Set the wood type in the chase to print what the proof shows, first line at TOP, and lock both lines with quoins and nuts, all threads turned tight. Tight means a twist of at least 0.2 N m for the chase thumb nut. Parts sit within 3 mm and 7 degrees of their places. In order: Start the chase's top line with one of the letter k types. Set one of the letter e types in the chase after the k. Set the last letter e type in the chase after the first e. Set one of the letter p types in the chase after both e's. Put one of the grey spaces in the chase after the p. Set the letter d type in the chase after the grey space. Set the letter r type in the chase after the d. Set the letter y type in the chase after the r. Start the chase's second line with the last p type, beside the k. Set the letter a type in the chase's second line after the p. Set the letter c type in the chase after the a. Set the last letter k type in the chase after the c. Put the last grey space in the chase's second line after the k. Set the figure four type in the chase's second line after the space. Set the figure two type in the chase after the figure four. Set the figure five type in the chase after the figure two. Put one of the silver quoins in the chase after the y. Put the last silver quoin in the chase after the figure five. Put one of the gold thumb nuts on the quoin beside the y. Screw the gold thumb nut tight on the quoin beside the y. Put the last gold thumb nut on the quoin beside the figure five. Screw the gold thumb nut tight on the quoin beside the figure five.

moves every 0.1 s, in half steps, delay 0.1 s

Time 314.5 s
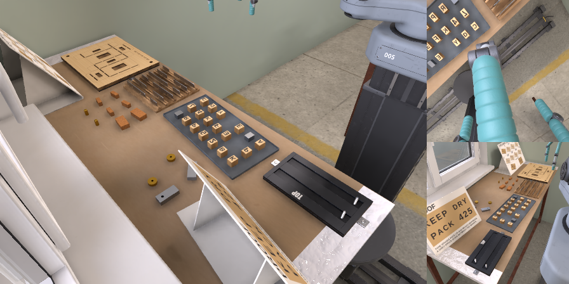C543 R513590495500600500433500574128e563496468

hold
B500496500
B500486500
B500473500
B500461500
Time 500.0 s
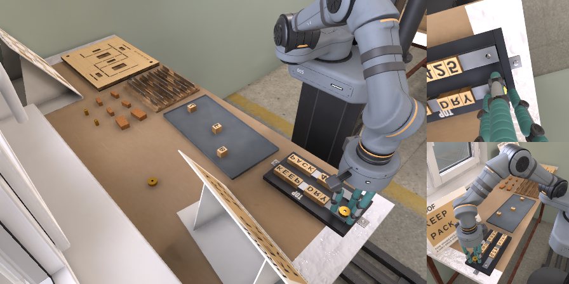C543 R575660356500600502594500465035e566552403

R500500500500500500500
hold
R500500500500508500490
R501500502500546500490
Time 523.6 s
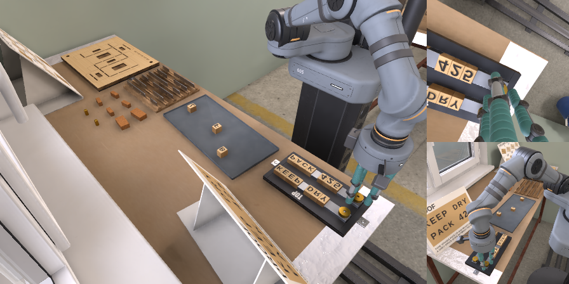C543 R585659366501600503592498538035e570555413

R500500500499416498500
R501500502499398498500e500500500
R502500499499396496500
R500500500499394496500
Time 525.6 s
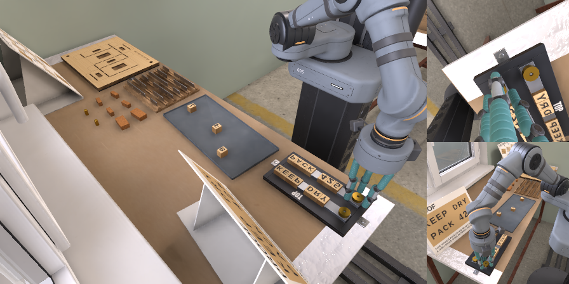C543 R586659366501600502453502412035e571550410

R500500500499394498500
R500500500499394498500
R500500500499396498500
R500500500499396498500
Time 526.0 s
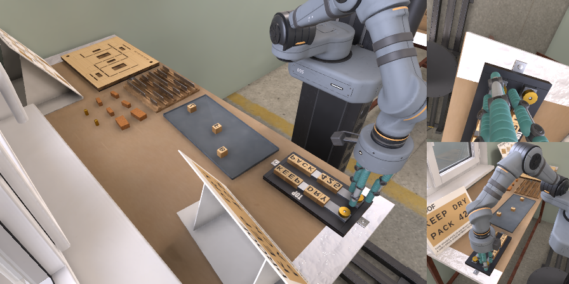C543 R586659366501600502532502405035e571550410

R500500500499402498500
R500500500499440498500
R500500500500480500500
hold
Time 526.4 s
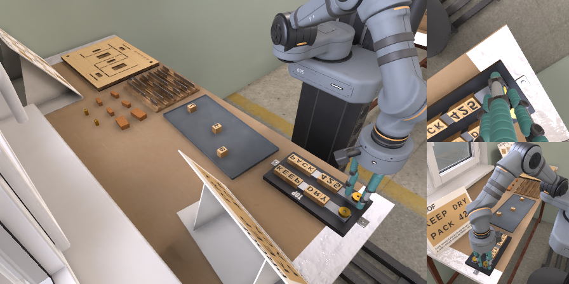C543 R586659366501600502578500437035e571549410

R500500500500500500489
hold
hold
hold
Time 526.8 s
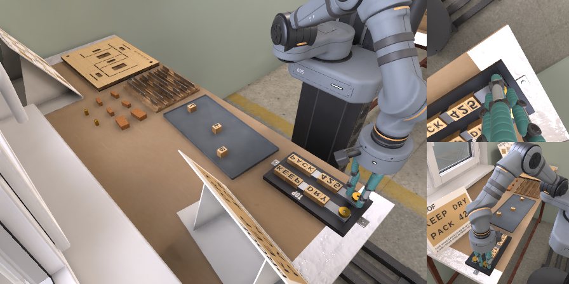C543 R586659366501600502578500438026e571549410

R502500499500508500490
R502500499501546502490
R502500499501586502500
R502500499501604502500e498508501
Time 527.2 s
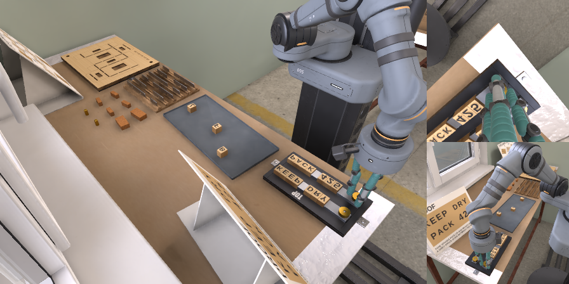C543 R586659366501600502561501421025e571549410

R501500497501608502500
R501500497501606502500
R501500497501606502500
R501500497501608504500
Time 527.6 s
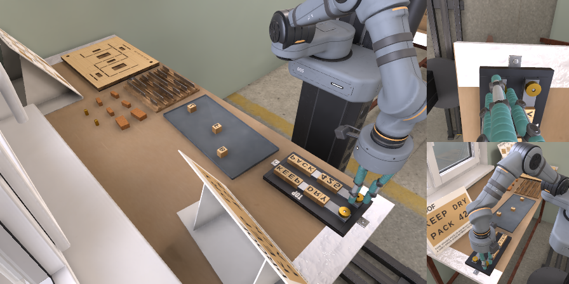C543 R586659366501600502474502403024e571550410

R501500497501608504500
R499500498501608502500
R499500498501608502500e495508508
R499500498501606502500
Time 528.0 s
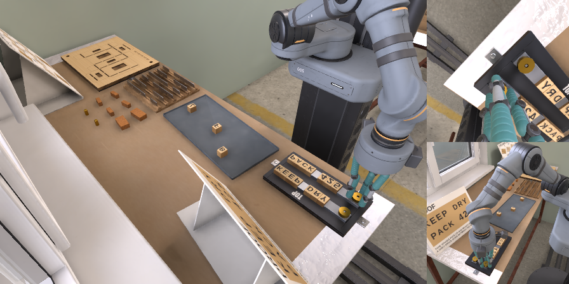C543 R586659366501600502417503445024e571550410

R499500498501606504500
R499500498501606504500
R500500500501608504500
R500500500501606504500
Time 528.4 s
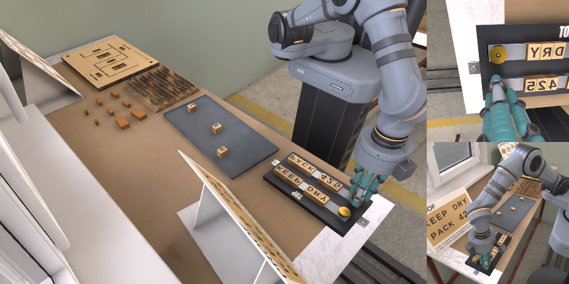C543 R586659366501600502403501523024e571552411

R500500500501606504500
R500500500501606504500
R500500500501608502500
R500500500501608504500e498510505
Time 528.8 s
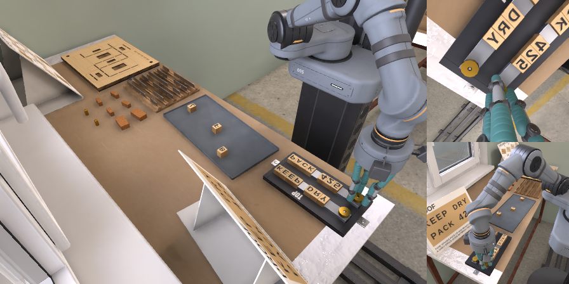C543 R586659366501600502451499587024e570552411

R500500500501606504500
R501500502501606504500
R501500502501608502500
R503500501501608504500
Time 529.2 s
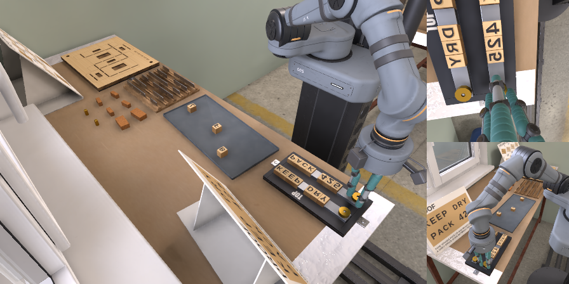C543 R586659366502600502540498592024e570554413

R503500501501606504500
R502500499501608504500
R502500499503600501500
R502500499501562502500
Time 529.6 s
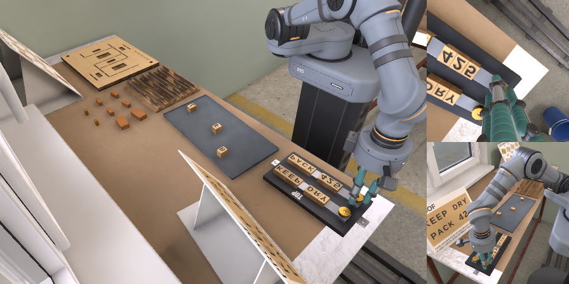C543 R585660366501600502590498543024e570555413

hold
hold
hold
R502500499502500499510
hold
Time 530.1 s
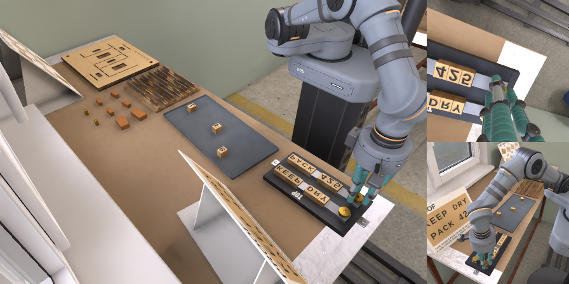C543 R585660366501600502596499527024e570555413

hold
hold
R500500500500474500500
R500500500499430498500
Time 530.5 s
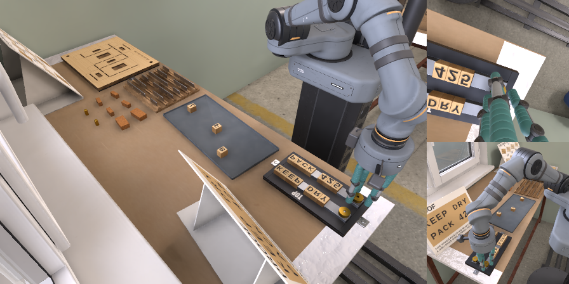C543 R586660366501600503596498527035e570555413

R500500500499402498500e498496501
R500500500499394498500
R500500500499394496500
R498500501499394496500
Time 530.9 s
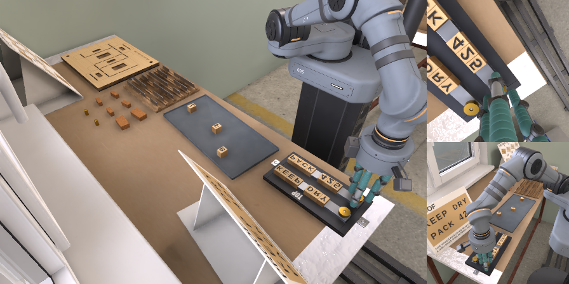C543 R586660366501600503560497580035e570554412

R498500501499392498500
R500498500499394498500
R500500500499394498500e500500500
R500500500499392496500
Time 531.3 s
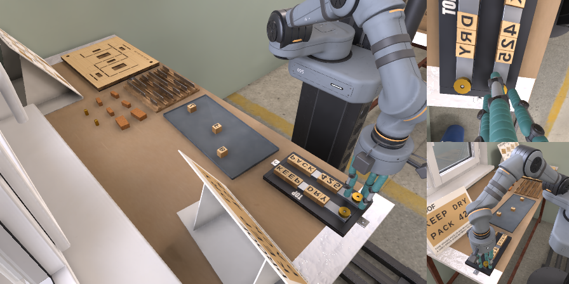C543 R586659366501600502483498599035e570553412

R500500500499392496500
R500500500499394498500
R500500500499392498500
R500500500499394498500
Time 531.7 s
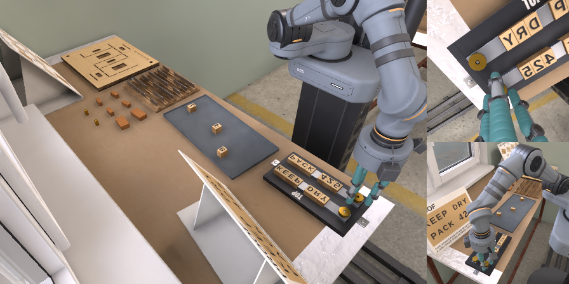C543 R586659366501600502416500554035e570552412

R500500500499394498500
R500500500501392497500
R500500500501392497500e499502498
R500500500499392498500
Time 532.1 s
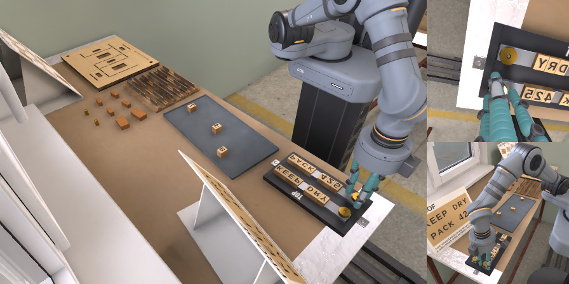C543 R586659366501600502403502476035e571551411

R498500501499394498500
R500500500499392498500
R500502500499394498500
R498500501499394498500
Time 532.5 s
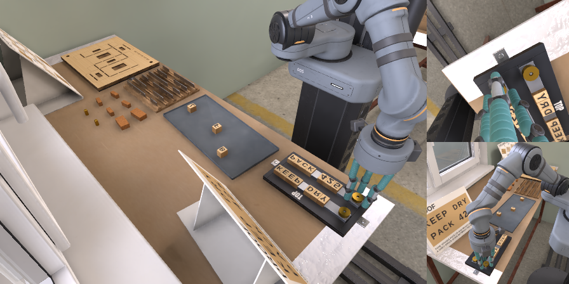C543 R586659366501600502453502412035e571550410

R500500500499394496500
R500500500499394498500
R500500500499392498500e500504500
R502500499499394498500
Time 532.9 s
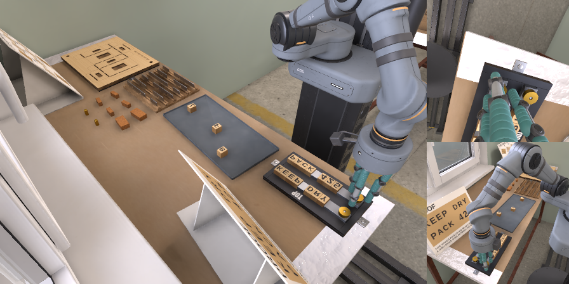C543 R585659366501600502532501405035e571549410

R500500500499394498500
R500500500499392498500
R500500500499418498500
R500500500499460498500
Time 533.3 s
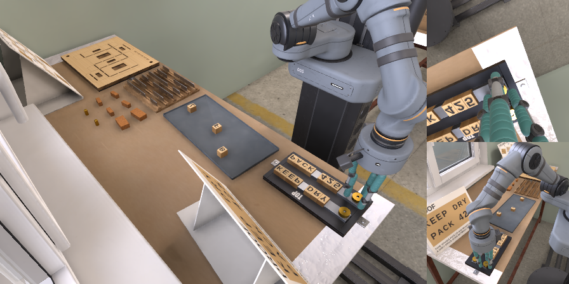C543 R586660366501600502591500459035e571549410

hold
hold
R500500500500502500489
hold
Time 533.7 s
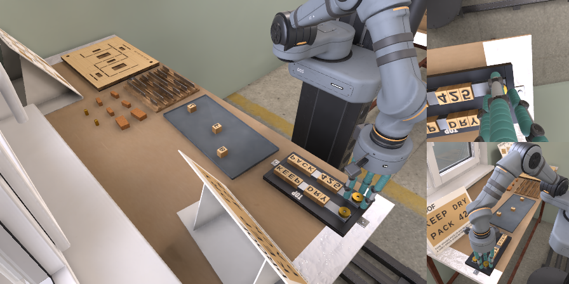C543 R586659366501600502597499476035e571549410

hold
hold
R498500501501524502490
R498500501501568502490
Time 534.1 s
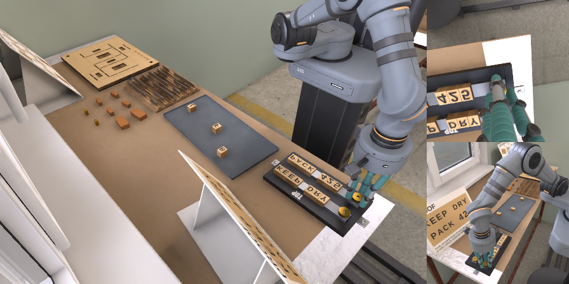C543 R586659366501600502596499473025e571549410

R498500501501598502500
R498500501503606503500
R500500500503608503500
R501500502501608504500e499510504
